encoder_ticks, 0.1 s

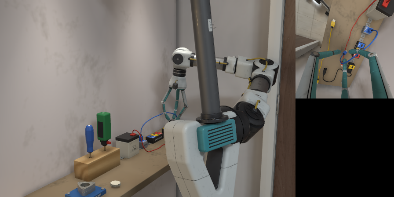R joints 140 66 -117 105 108 -89 29, 592 -397 124, 11 8 -99, 99 11 12, 32, tips 0 -22 200, 19 11 200, -19 11 200. Torso joints 228. Base. Camera -611 755 590, 75 -62 -22, -64 -77 -2
3645,2797,714,3237,3275,1035,2381,32,0,-22,200,19,11,200,-19,11,200,228,0,0,2048

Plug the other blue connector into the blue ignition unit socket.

3648,2817,720,3239,3290,1050,2503,32,0,-22,200,19,11,200,-19,11,200,228,0,0,2048
